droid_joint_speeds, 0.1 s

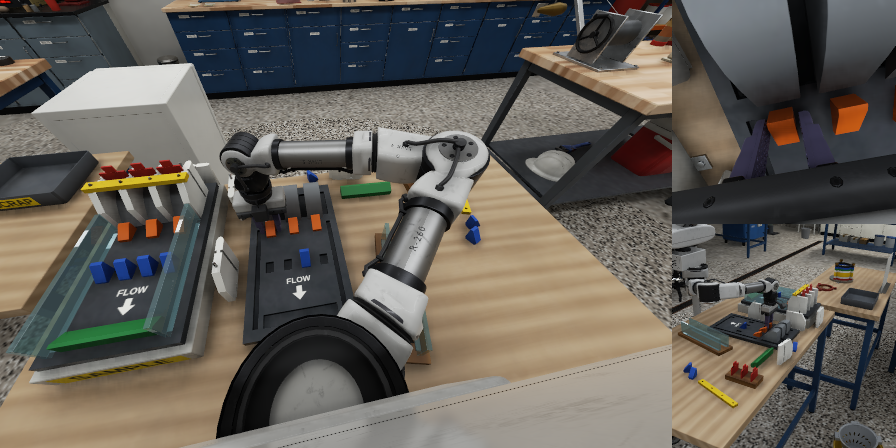R joints 49 103 -88 122 -78 85 73, 635 92 35, 0 0 -100, 0 -100 0, 32. Torso joints 524. Base. Head -10 52. Camera 244 -14 509, 61 -11 -78, -18 -98 0

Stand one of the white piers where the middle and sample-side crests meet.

[0.02, 0.09, 0.15, -0.02, 0.15, 0.08, 0.06, 0.66, 0.000, 0.000, 0.000, 0.00, 0.00, 0.00]
